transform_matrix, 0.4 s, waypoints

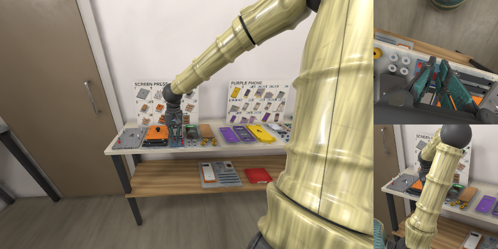R 597 -304 64, 0 1 -100, 52 85 0, 11. Base. Head -35 28. Camera 125 -53 432, 72 -50 -48, -57 -82 0
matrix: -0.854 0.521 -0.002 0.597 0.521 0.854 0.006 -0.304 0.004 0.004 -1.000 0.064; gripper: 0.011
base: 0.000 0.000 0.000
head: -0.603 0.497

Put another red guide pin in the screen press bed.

matrix: -0.854 0.520 -0.002 0.678 0.520 0.854 0.005 -0.179 0.004 0.003 -1.000 0.069; gripper: 0.007
